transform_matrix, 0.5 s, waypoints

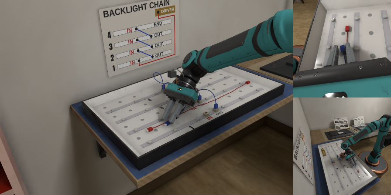R 648 -140 42, 13 75 -65, 98 -17 0, 21. Camera 276 534 554, 49 -72 -48, -84 -53 -7
matrix: 0.110 0.985 0.133 0.648 0.637 -0.173 0.751 -0.140 0.763 0.002 -0.647 0.042; gripper: 0.021

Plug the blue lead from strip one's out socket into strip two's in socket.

matrix: 0.110 0.985 0.130 0.650 0.635 -0.170 0.753 -0.139 0.764 0.000 -0.645 0.036; gripper: 0.000
